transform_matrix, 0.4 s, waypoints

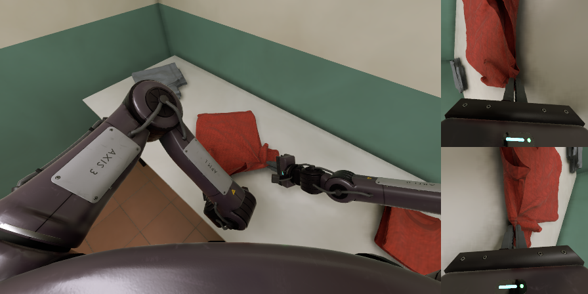R 474 -209 23, 64 35 -68, 68 14 72, 4. L 398 21 22, 71 10 -70, -68 -14 -72, 3. Base. Head 0 54. Camera 128 -3 637, 58 0 -81, 0 -100 0
right matrix: -0.349 0.681 0.644 0.474 0.926 0.144 0.349 -0.209 0.144 0.718 -0.681 0.023; gripper: 0.004
left matrix: 0.168 -0.682 0.712 0.398 -0.985 -0.143 0.096 0.021 0.036 -0.717 -0.696 0.022; gripper: 0.003
base: 0.000 0.000 0.000
head: 0.000 0.949

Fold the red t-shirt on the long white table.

right matrix: -0.349 0.681 0.644 0.474 0.926 0.144 0.349 -0.209 0.146 0.718 -0.681 0.026; gripper: 0.014
left matrix: 0.176 -0.675 0.717 0.398 -0.984 -0.148 0.102 0.022 0.037 -0.723 -0.690 0.025; gripper: 0.015
head: 0.000 0.947
